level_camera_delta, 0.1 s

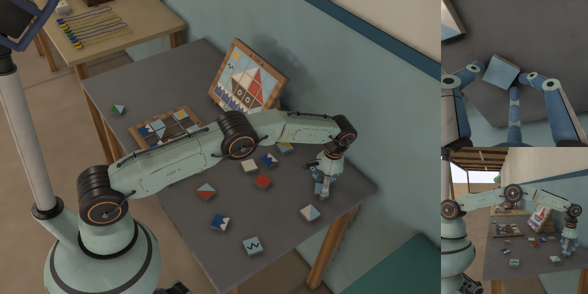R 364 1054 794, 0 100 0, 24 0 97, 49, tips 0 -64 147, 15 8 146, -15 9 147. Base. Camera 1074, 1 74 67, 100 -1 0

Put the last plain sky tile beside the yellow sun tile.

R500502500500500500499t500500500i501500500m500500500 B500500500
